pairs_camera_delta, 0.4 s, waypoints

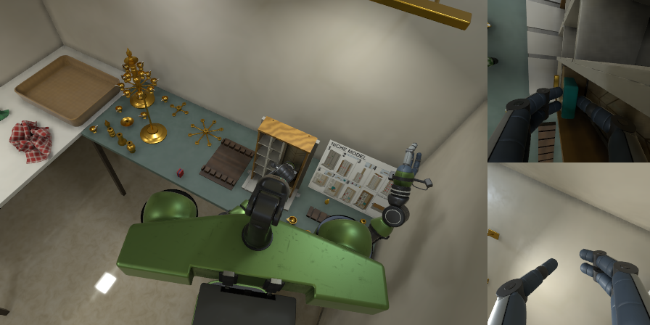R 600 -38 1075, 51 -78 37, 44 60 67, 33, tips 0 -25 145, 12 24 147, -12 24 147. L 211 82 1555, 2 38 92, 46 -82 33, 20, tips 0 20 145, 12 -17 147, -12 -18 146. Base. Camera 2276, 6 -56 -83

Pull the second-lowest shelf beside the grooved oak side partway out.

R: position x=-1 y=+0 z=+0 rotation rx=-0.1 ry=-0.3 rz=+0.1 grip=+1 thumb thumb_x=+0 thumb_y=+0 thumb_z=+1 index index_x=+0 index_y=+0 index_z=+0 middle middle_x=+0 middle_y=+1 middle_z=+0 | L: position x=+1 y=-9 z=-17 rotation rx=+3.8 ry=+2.0 rz=-1.1 grip=+25 thumb thumb_x=+0 thumb_y=+12 thumb_z=+0 index index_x=+0 index_y=-13 index_z=+0 middle middle_x=+0 middle_y=-13 middle_z=+0 | base forward=+0 left=+1 turn_left=+0.0
